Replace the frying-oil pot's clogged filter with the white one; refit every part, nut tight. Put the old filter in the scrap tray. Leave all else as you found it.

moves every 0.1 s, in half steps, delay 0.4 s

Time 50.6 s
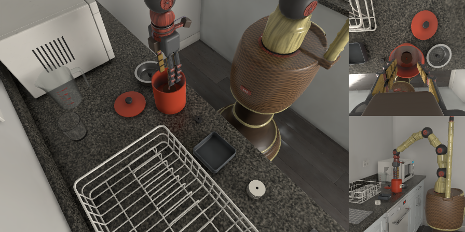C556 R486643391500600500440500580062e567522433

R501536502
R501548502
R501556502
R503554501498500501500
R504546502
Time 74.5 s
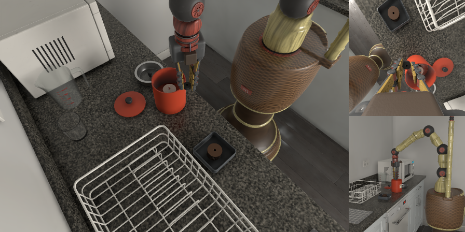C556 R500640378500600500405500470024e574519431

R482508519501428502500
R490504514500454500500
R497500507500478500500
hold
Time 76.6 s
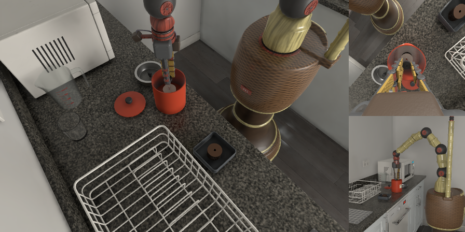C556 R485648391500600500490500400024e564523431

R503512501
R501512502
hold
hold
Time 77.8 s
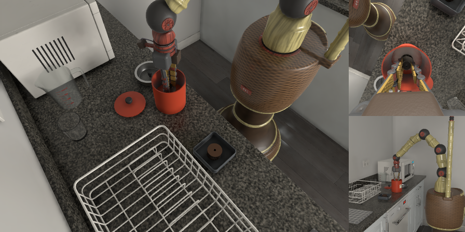C556 R485658391500600500456500410024e560526429

R501500502501606502500
R501500502500606500500
R501500502498608501500
R503500501501608502500
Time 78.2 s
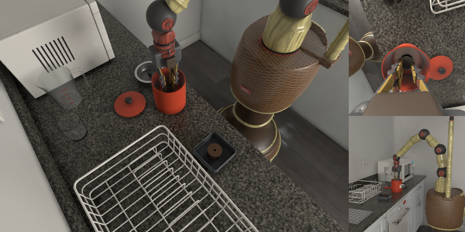C556 R485658391500600500406500467024e560526429

R503500501501608502500
R503500501501608502500
R503500501501608502500
R501500502501608502500
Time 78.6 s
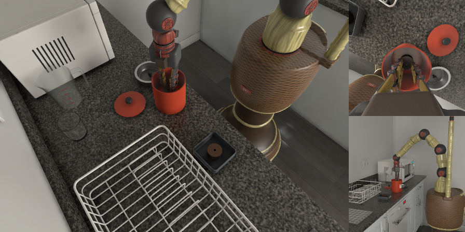C556 R485658391500600500409500542024e560526429

R501500502501608502500
R501500502501608502500
R503500501501608502500
R503500501501608502500
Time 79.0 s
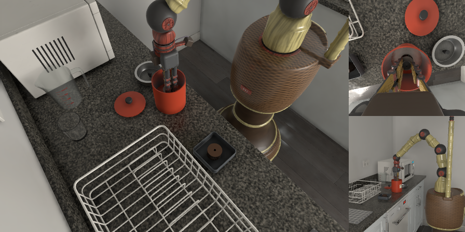C556 R486658391500600500466500594024e560526429

R500500500501608502500
R500500500501608502500
R500500500501606502500
R500500500500604500500
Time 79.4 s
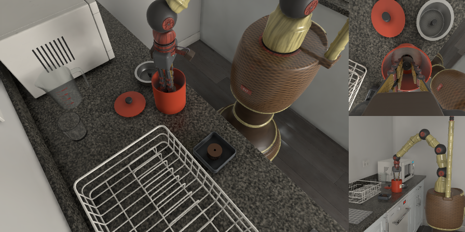C556 R486658391500600500542500591024e560526430

R501500502500592500500
R501500502500572500512
R501500502500542500500
hold
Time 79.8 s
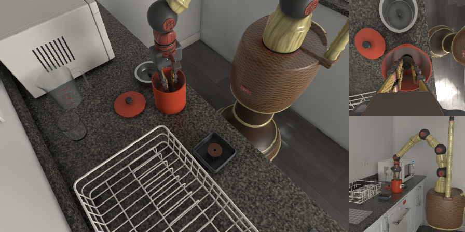C556 R486658391500600500594500535024e560526429

hold
R501498502
hold
hold
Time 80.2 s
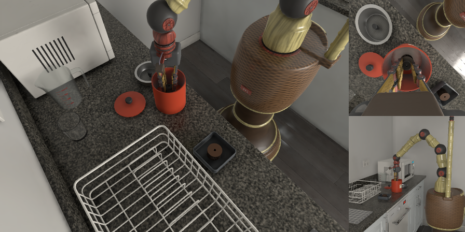C556 R486658391500600500599500484024e560526429

hold
hold
R501496502500474500500
R501496502500444500500
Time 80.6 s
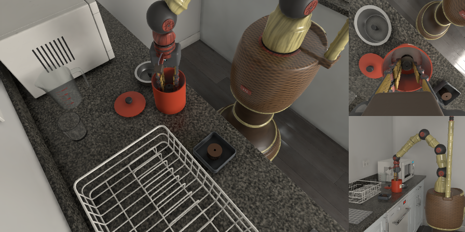C556 R485659391500600500598500483036e560526429

R503496501500418500500
R503498501500402500500
R501498502500396500500
R501496502500394500500
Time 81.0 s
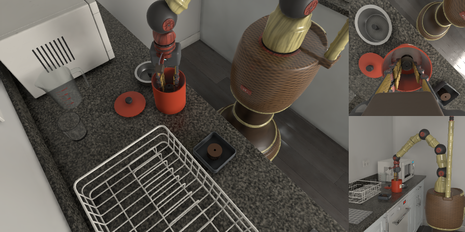C556 R486659391500600500599500489036e560526429

R501496502499394498500
R501496502499394498500
R501498502500394500500
R501496502500394500500
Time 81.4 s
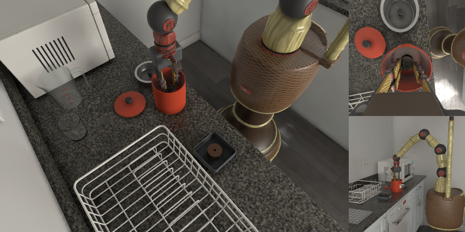C556 R486659391500600500584500554036e560526429

R503496501500394500500
R501496502499394498500
R502498503499394498500
R501498502500394500500
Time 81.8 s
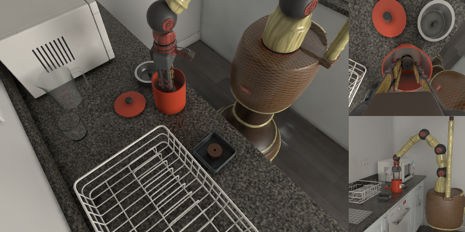C556 R485659391500600500522500598036e560526429

R501496502500394500500
R503496501500394500500
R501496502500394500500
R501498502500394500500
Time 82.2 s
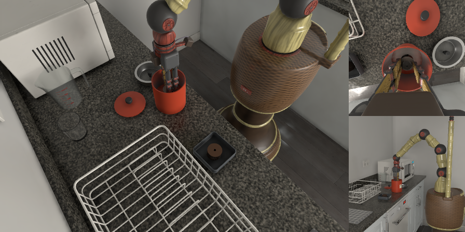C556 R486659391500600500447500584036e560526429

R501496502499394498500
R501496502499394498500
R501496502500394500500
R503498501500394500500
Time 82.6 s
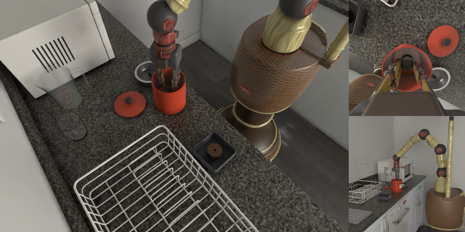C556 R486658391500600500402500522036e561526429

R503498501500394500500
R501496502500398500481
R501496502500412500500
R501496502499430498500
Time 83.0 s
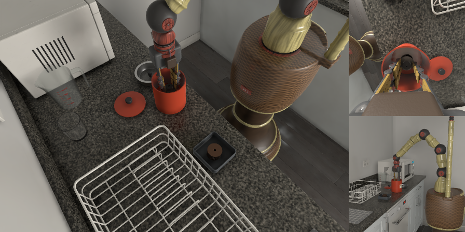C556 R485658391500600500415500447036e560526429

R503498501499458498500
hold
hold
hold
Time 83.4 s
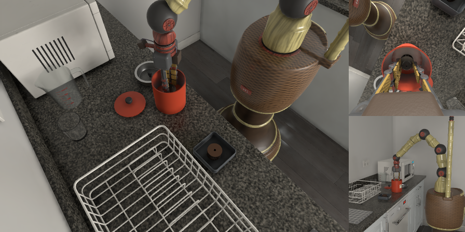C556 R485658391500600501472500404036e560526429

hold
hold
R502496503500528500490
R502496503501558502500
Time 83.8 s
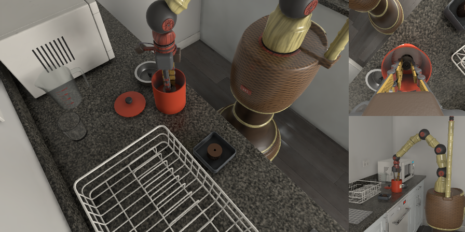C556 R485658391500600500490500400025e560526429

R502496503501582502500
R502498503501596502500
R502498503500604500500
R504498502500606500500
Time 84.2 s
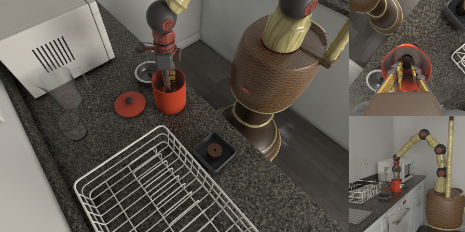C556 R485658391500600500483500401024e560526429

R504498502500608500500
R503498501501608502500
R503498501501606502500
R503498501501606502500
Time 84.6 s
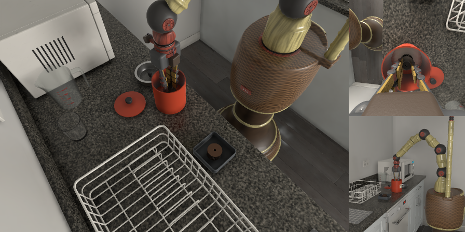C556 R485658391500600500425500433024e560526430

R503498501499606503500
R503498501499606503500
R503498501501606502500
R503498501501606502500
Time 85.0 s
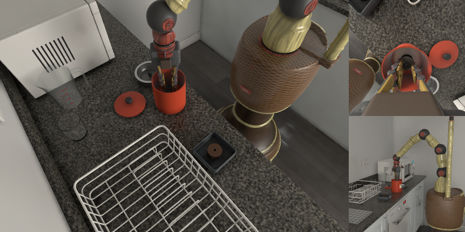C556 R485658391500600500400500506024e560526429

R502498499501606502500
R502498499501606502500
R502498499501606502500
R502496499501606502500
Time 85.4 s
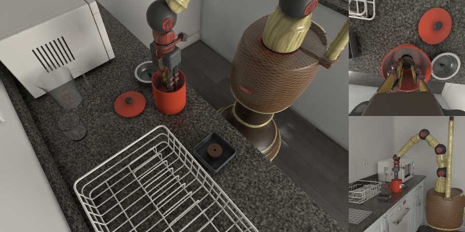C556 R485658391500600500433500575024e560526430

R500498500501606502500
R500498500501606502500
R500498500503606501500
R500498500503606501500
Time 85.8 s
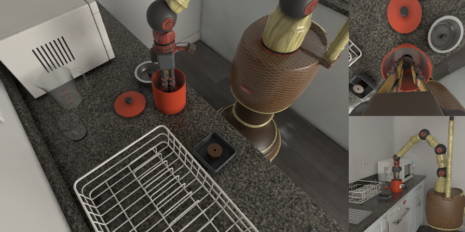C556 R486659391500600499505501600024e560526430

R500498500501606502500
R500496500501604502500
R500496500500590500500
R501496502500572500512
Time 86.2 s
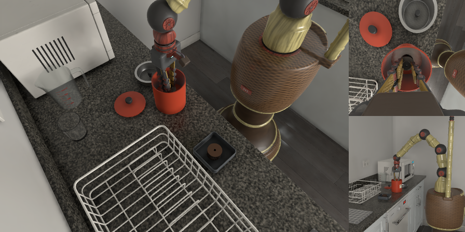C556 R486659391500600499574500567024e560527430

R501496502501542502500
hold
hold
hold
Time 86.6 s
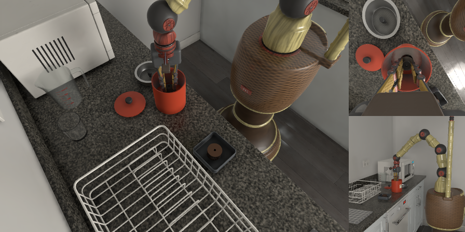C556 R486659391500600500600500500024e560527430

hold
R501498502
hold
hold
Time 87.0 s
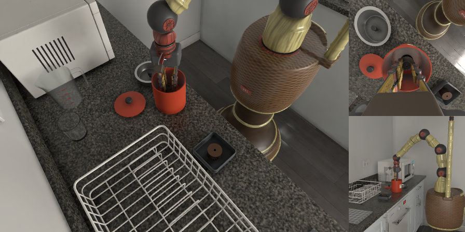C556 R486659391500600500598500482025e561526430

hold
R501496502499472498500
R501496502499444498500
R501498502500418500500
R503498501500402500500
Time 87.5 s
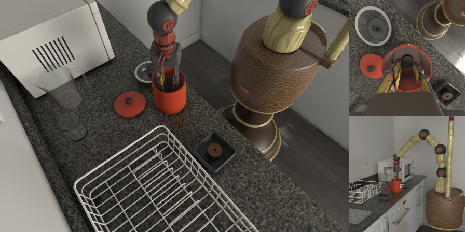C556 R485659391500600500598500482036e561526429

R503496501500396500500
R501496502499394498500
R502498503499394498500
R501498502500394500500
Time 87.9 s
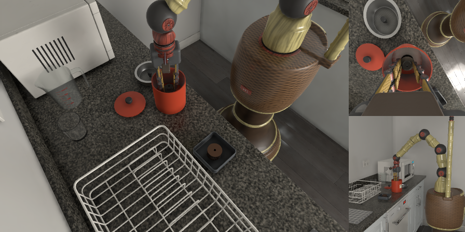C556 R485659391500600500598500518036e560527429

R501496502500394500500
R503496501500394500500
R501496502499394498500
R501498502499394498500
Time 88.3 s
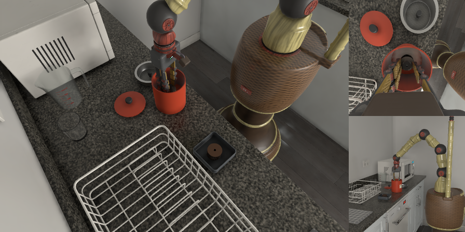C556 R485659391500600500558500582036e560527430

R501498502500394500500
R501498502500394500500
R503496501500394500500
R501496502499394498500
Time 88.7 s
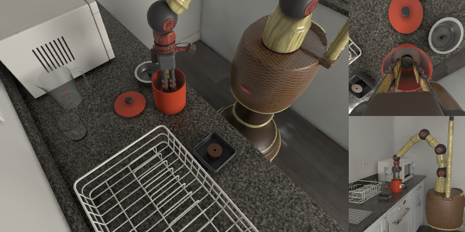C556 R486659391500600500483500599036e560527430

R502496503499394498500
R501498502500394500500
R503498501498394501500
R503496501498394501500
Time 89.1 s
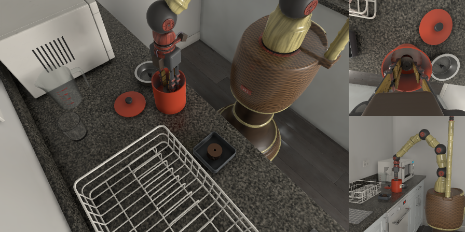C556 R485659391500600500419500558036e560527429

R501496502500394500500
R501496502500394500500
R501498502499394498500
R501496502499396498481
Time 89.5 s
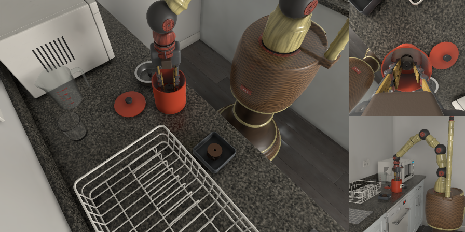C556 R485659391500600500401500484036e560527429

R501496502500410500500
R503496501500430500500
R504498502500460500500
hold
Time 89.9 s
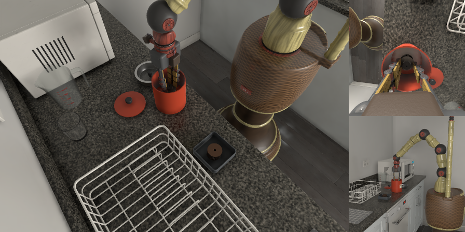C556 R485659391500600500442500419036e560527430

hold
hold
hold
R502496503500500500500
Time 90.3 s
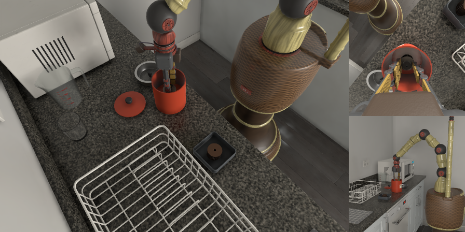C556 R486659391500600500489500401032e560527429

hold
hold
R502496503500528500500
R502496503500558500500
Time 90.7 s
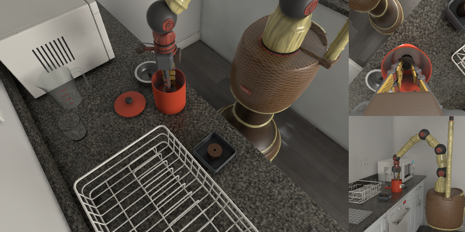C556 R485659391500600500490500400024e560527430

R502496503500582500500
R502496503500598500500
R502496503501606502500
R502496503501608502500
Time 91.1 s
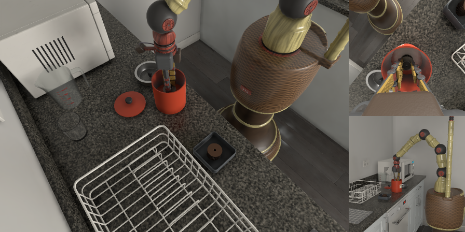C556 R485659391500600500483500401024e560527430

R502496503500608500500
R502496503500608500500
R504496502500608500500
R504496502500608500500
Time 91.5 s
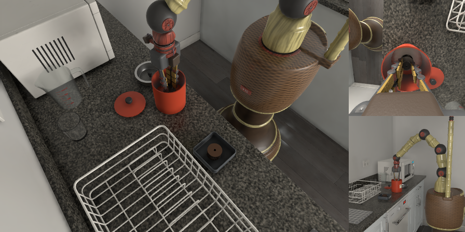C556 R485659391500600500426500433024e561526430

R504496502502608499500
R503496501502608499500
R503496501503608501500
R503496501501608502500
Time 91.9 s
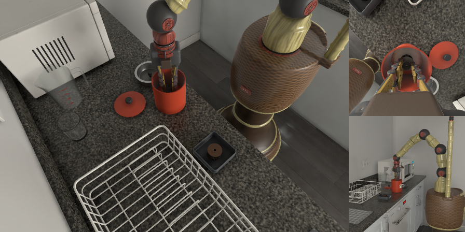C556 R485659391500600499400500505024e561526430

R503496501501608502500
R503496501501608502500
R503496501501606502500
R503496501501606502500
